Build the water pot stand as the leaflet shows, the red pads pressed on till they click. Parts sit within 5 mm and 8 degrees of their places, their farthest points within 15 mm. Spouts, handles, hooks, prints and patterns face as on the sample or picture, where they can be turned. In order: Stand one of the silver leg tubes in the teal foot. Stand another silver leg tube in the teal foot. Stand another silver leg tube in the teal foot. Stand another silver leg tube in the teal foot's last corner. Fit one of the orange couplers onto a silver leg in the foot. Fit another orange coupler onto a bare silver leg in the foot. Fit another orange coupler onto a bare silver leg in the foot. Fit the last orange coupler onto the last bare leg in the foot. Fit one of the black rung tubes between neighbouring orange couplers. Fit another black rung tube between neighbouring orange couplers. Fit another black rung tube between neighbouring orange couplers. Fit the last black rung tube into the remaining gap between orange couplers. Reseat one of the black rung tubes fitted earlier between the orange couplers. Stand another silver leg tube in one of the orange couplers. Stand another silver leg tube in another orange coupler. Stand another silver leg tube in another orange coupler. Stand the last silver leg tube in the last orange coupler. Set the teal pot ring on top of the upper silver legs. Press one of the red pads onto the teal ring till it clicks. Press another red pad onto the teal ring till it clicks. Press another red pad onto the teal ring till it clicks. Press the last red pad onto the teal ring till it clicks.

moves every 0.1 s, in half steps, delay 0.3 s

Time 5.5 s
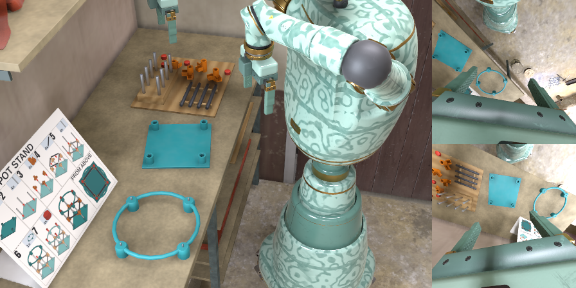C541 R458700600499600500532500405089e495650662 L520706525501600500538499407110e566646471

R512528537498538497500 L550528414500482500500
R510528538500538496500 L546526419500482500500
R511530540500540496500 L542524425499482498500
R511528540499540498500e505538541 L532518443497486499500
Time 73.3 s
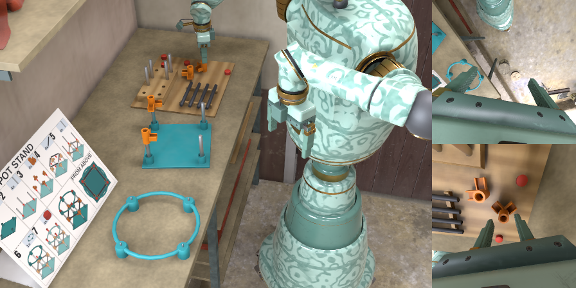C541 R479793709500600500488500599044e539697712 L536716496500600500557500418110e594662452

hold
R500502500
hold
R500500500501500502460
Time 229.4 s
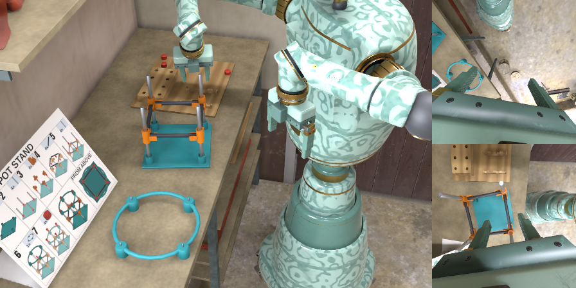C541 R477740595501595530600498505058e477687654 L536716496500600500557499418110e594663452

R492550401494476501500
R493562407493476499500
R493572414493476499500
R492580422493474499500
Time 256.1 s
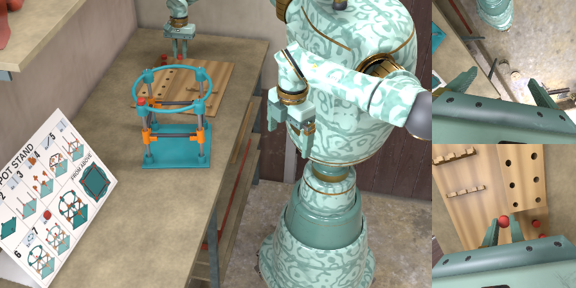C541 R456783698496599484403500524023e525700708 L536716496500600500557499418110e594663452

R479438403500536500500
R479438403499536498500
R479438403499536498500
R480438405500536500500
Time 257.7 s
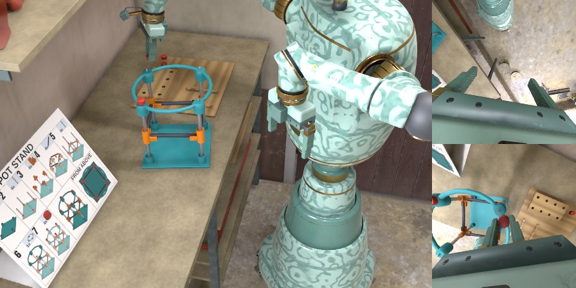C541 R440737624484599494465500594023e493690685 L536716496500600500557500418110e594663452

hold
hold
hold
hold
hold
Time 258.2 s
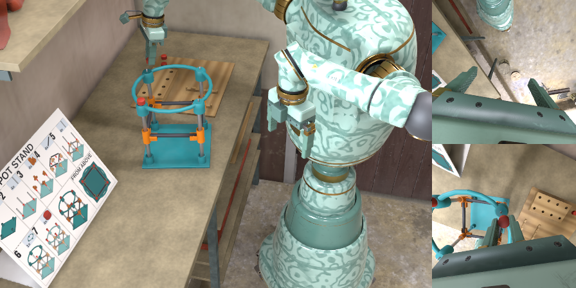C541 R439739623484599494465500594023e492691684 L536716496500600500557500418110e594663452

hold
R501500502
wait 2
R500498500
Re503492501
R493504495498502501500
R487510489
R486518487
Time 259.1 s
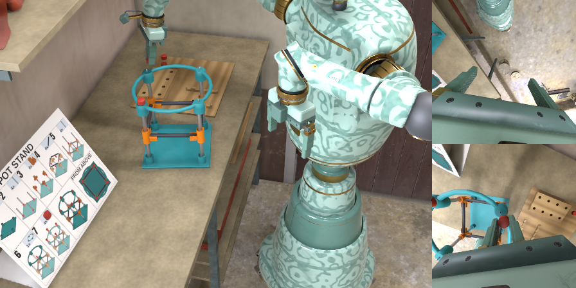C541 R439739623484599494465500594023e492691684 L536716496500600500557500418110e594663452

R487518489499500503500
R494516494
R500514500
R503512501
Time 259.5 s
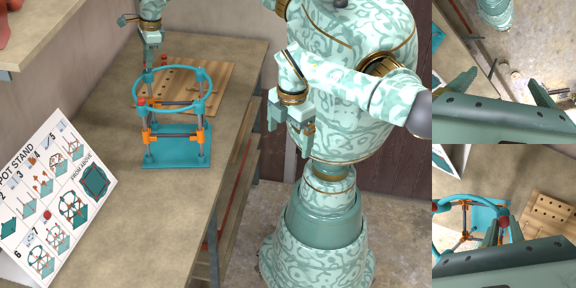C541 R437742621484598494465500594023e490690683 L536716496500600500557500418110e594662452

R503516501
R501518502
R501520502
R501526502
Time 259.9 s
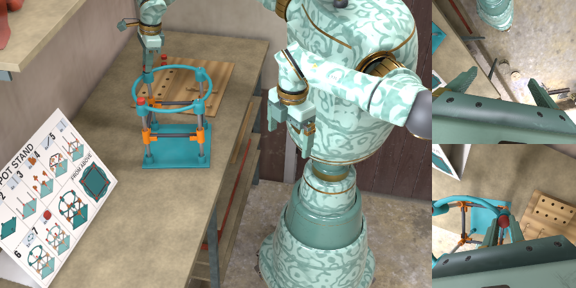C541 R437745621483598493466500594023e490692682 L536716496500600500557500418110e594662452

R499532503
hold
R499528503
hold
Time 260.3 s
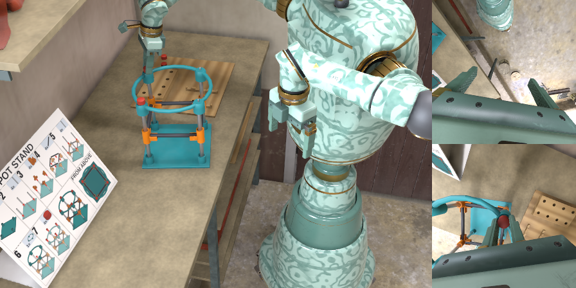C541 R437746621481598493465500594023e490693683 L537716496500600500557500418110e594662452

hold
R500514504
R502500503
R501498502
R501498502502500499511
hold
R500498500500500500500
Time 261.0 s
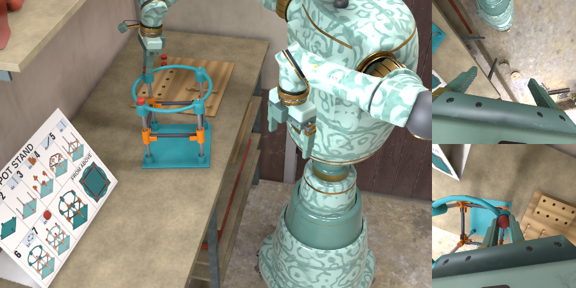C541 R437746621482598493466500594023e490693683 L537716496500600500557500418110e594662452

R500500500
R500498500
R503484501
R500470500
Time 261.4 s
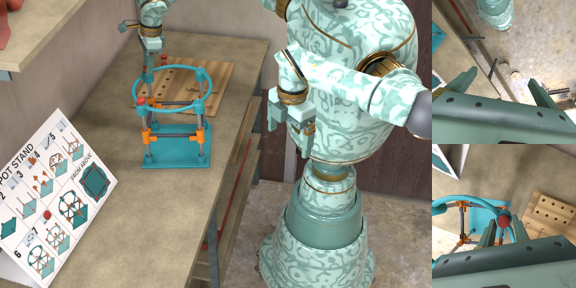C541 R437746621483598494466500594034e490693682 L536716496500600500557500418110e594662452

R494470497
R488478495
R491488496
hold
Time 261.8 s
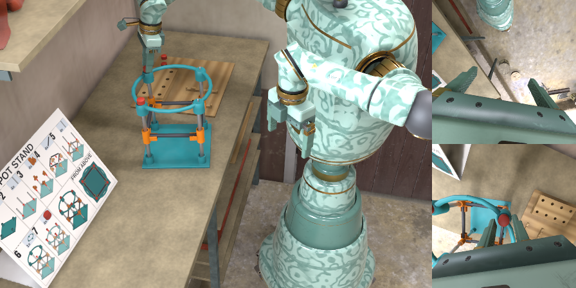C541 R437743621483598494466500594034e490692682 L536716496500600500557500418110e594662452

hold
R501500502500500500466
hold
R500500500
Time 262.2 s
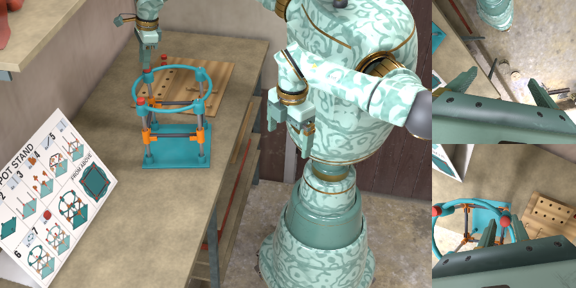C541 R435740620483598494466500594034e489690681 L536716496500600500557500418110e594662452

hold
R502500499
R500508500
R500514500
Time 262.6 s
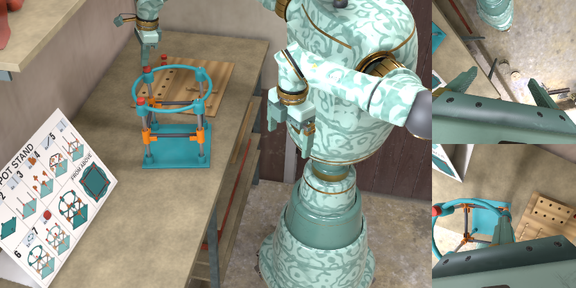C541 R435740620483598494466500594000e489690681 L536716496500600500557500418110e594662452

R500518500
R500520500
R501526502
R499532503
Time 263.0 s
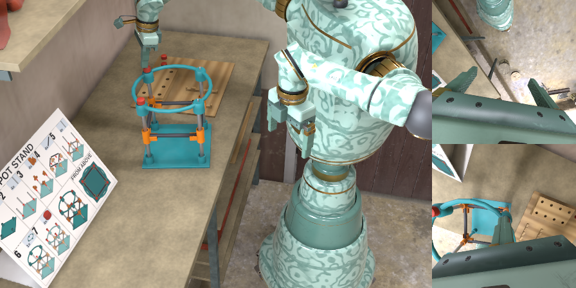C541 R435742620483598494466500594000e489691681 L536716496500600500557500418110e594662452

hold
hold
R499514503
R499496503
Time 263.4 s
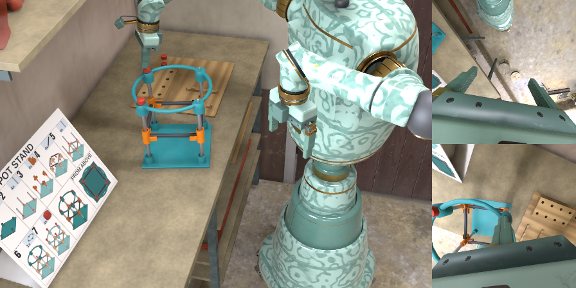C541 R435742620482598493466500594000e489691681 L537716496500600500557500418110e594662452

R498470508500502500500
R500448521499504503540
R505468550499504503540
R504510580499506503536
R502546596499506505500
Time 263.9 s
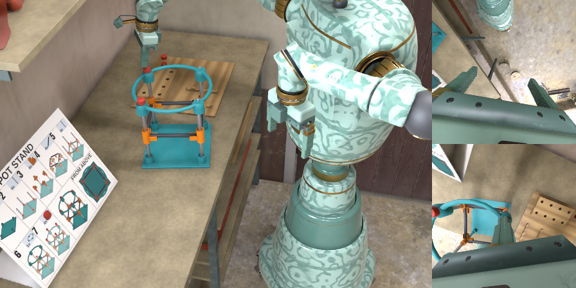C541 R434740621483598494466500594000e489690681 L536716496500600500557499418110e594662452

R502558596499506505500
R503560590500506504500
R502560589499508503500
R501562591499508503500
